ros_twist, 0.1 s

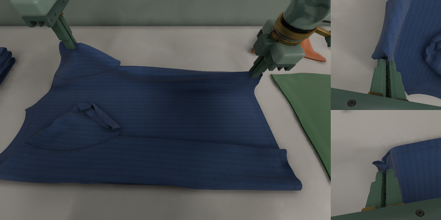R 571 -255 881, 20 0 -98, -98 0 -20, 4. L 603 246 950, 10 0 -100, -100 0 -10, 3. Base. Head 0 54. Camera 234 0 1165, 58 0 -81, 0 -100 0

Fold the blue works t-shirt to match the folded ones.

right_twist: {linear: {x: -0.070, y: 0.008, z: 0.009}, angular: {x: 0.00, y: -0.17, z: 0.00}}
right_gripper: {position: 0.002}
left_twist: {linear: {x: -0.150, y: 0.000, z: 0.015}, angular: {x: 0.02, y: -0.08, z: -0.01}}
left_gripper: {position: 0.001}
cmd_vel: {linear: {x: 0.000, y: 0.000}, angular: {z: 0.00}}
head: {pan: 0.00, tilt: 0.00}
